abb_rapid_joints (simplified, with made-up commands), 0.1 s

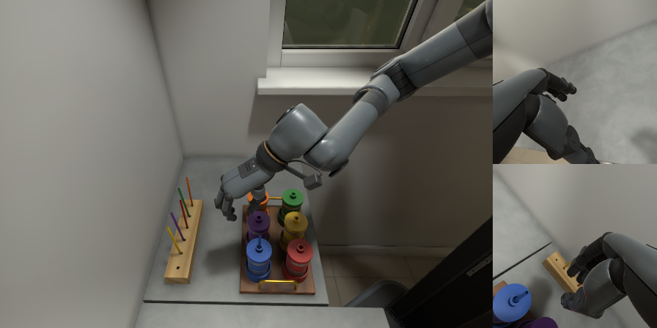R joints -8 43 -13 113 12 -63 42, 509 -376 233, 1 -6 -100, 97 -26 2, 24, tips 17 27 124, 25 67 125, 6 67 124, -13 40 66. L joints -6 11 -40 130 -18 -89 36, 429 85 303, 0 0 -100, -100 0 0, 96, tips 17 13 122, 29 -106 123, 6 -107 125, -18 -107 121. Torso joints 886. Base. Camera 661 -81 686, -35 -64 -69, -87 49 -1
T_ROB_R: MoveAbsJ [-7.9,42.7,-12.9,112.8,11.8,-63.4,42.3], v10, fine, tool0;
T_ROB_R: g_MoveTo 24.4;
T_ROB_R: Set_thumb [16.7,26.5,123.6];
T_ROB_R: Set_index [25.4,67.4,124.6];
T_ROB_R: Set_middle [5.6,67.5,124.4];
T_ROB_R: Set_ring [-13.1,40.2,66.4];
T_ROB_L: MoveAbsJ [-6.1,11.1,-40.2,129.8,-18.4,-88.8,36.2], v10, fine, tool0;
T_ROB_L: g_MoveTo 96.0;
T_ROB_L: Set_thumb [16.8,12.6,122.0];
T_ROB_L: Set_index [29.1,-106.0,123.5];
T_ROB_L: Set_middle [5.6,-106.9,124.6];
T_ROB_L: Set_ring [-18.0,-107.0,121.0];
Set_torso [886.4];
Set_base [0.0,0.0,0.0];

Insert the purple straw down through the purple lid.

T_ROB_R: MoveAbsJ [-2.8,43.9,-11.2,103.4,17.3,-57.7,38.2], v400, fine, tool0;
T_ROB_R: g_MoveTo 24.9;
T_ROB_R: Set_thumb [16.7,26.0,123.7];
T_ROB_R: Set_index [25.4,68.2,124.4];
T_ROB_R: Set_middle [5.6,68.3,124.4];
T_ROB_R: Set_ring [-13.2,40.2,66.5];
T_ROB_L: MoveAbsJ [-6.1,11.2,-40.0,129.8,-18.2,-88.8,36.1], v10, fine, tool0;
Set_base [0.1,0.0,0.0];
